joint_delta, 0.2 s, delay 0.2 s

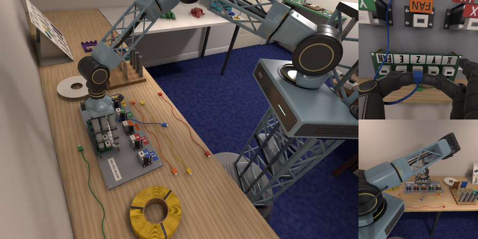R joints 33 75 51 86 -66 50 -77, 817 7 79, 4 7 -100, -45 89 5, 13, tips 0 -20 158, 30 95 176, 0 16 159, -30 101 174. Torso joints 665. Base. Camera 601 589 762, -14 -68 -72, -99 7 12

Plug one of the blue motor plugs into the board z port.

R500500497503492487506487t500515492i500504498m500479488r500509494 B500500500
